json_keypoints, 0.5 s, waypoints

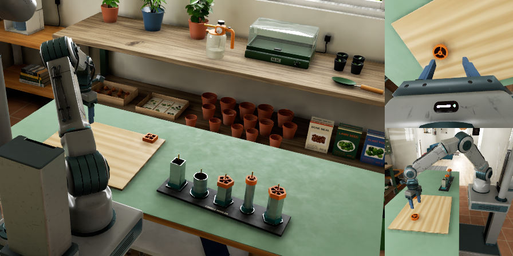R 546 346 110, 0 0 -100, -23 -97 0, 67. Base. Camera -868 -679 1047, 81 32 -49, 40 -91 6
{"arm": {"points": [546.9, 346.0, 230.4, 556.6, 387.7, 110.2, 536.3, 303.3, 110.7]}, "base": [0.0, 0.0, 0.000]}

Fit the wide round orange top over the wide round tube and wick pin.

{"arm": {"points": [552.2, 374.3, 179.8, 562.2, 416.8, 59.9, 542.6, 332.2, 59.7]}, "base": [0.1, 0.1, -0.001]}
